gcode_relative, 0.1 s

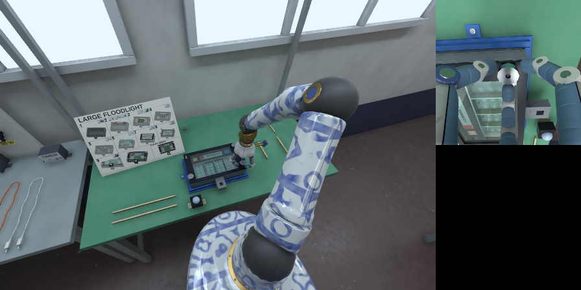R 451 -125 884, 0 -1 -100, -84 55 -1, 34, tips 0 -25 146, 22 13 147, -22 12 146. Base. Camera 14 129 1606, 61 -19 -77, -29 -96 0

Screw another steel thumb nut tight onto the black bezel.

G91 G1 X-0.3 Y-0.9 Z-0.2 A0.0 B0.0 C12.4 S25.1
